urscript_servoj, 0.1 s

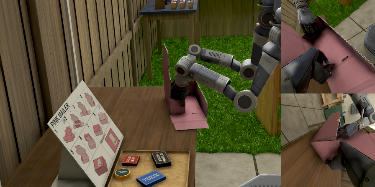R joints 19 23 -13 82 54 -83 -114, 542 -130 807, 57 16 -80, -19 98 6, 4, tips 10 42 123, 20 60 124, 4 61 124, -12 62 121, -27 63 109. L joints 15 35 -32 82 40 -93 -61, 508 94 814, 9 20 -98, -14 97 18, 0, tips 17 -36 107, 19 -51 106, 6 -46 63, -10 -43 56, -22 -42 51. Torso joints 544. Base. Camera 390 1927 1595, 16 -92 -36, -99 -14 -7
servoj([0.3370, 0.3994, -0.2319, 1.4359, 0.9482, -1.4571, -1.9943]) # right
rq_move(245) # right
set_thumb([0.010, 0.042, 0.123]) # right
set_index([0.020, 0.060, 0.124]) # right
set_middle([0.004, 0.061, 0.124]) # right
set_ring([-0.012, 0.062, 0.121]) # right
set_little([-0.027, 0.063, 0.109]) # right
servoj([0.2590, 0.6189, -0.5540, 1.4251, 0.6945, -1.6281, -1.0612]) # left
rq_move(255) # left
set_thumb([0.017, -0.036, 0.107]) # left
set_index([0.019, -0.051, 0.106]) # left
set_middle([0.006, -0.046, 0.063]) # left
set_ring([-0.010, -0.043, 0.056]) # left
set_little([-0.022, -0.042, 0.051]) # left
set_torso([0.544])
set_base([0.000, 0.000, 0.0000])

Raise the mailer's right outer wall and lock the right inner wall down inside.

servoj([0.3350, 0.3869, -0.2309, 1.3633, 0.9582, -1.4176, -2.0598]) # right
rq_move(255) # right
set_thumb([0.017, 0.060, 0.115]) # right
set_index([0.021, 0.056, 0.123]) # right
set_middle([0.004, 0.056, 0.123]) # right
set_ring([-0.012, 0.059, 0.120]) # right
set_little([-0.027, 0.061, 0.109]) # right
servoj([0.2510, 0.6290, -0.5547, 1.4041, 0.7010, -1.6255, -1.0646]) # left
set_thumb([0.021, -0.059, 0.092]) # left
set_index([0.023, -0.036, 0.092]) # left
set_middle([0.007, -0.045, 0.063]) # left
set_ring([-0.011, -0.043, 0.055]) # left
set_torso([0.543])
set_base([0.000, 0.000, 0.0002])
